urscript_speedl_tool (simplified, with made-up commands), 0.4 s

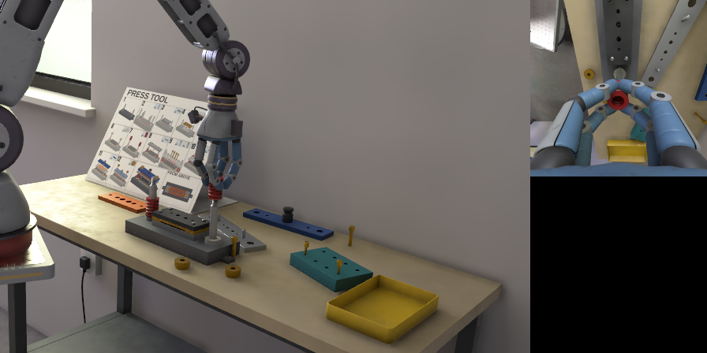R -75 343 1267, -2 100 -2, 62 3 78, 0, tips 19 -7 146, 18 7 146, -18 7 146, -18 -9 146. Camera 1308, 2 25 97, 100 -8 0

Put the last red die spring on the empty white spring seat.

speedl(in_tool([0.000, 0.002, 0.073, 0.00, 0.00, 0.00]), a=5)
rq_move(255)
set_thumb([0.000, 0.000, 0.000])
set_index([0.000, 0.000, 0.000])
set_middle([0.000, 0.000, 0.000])
set_ring([0.000, 0.000, 0.000])
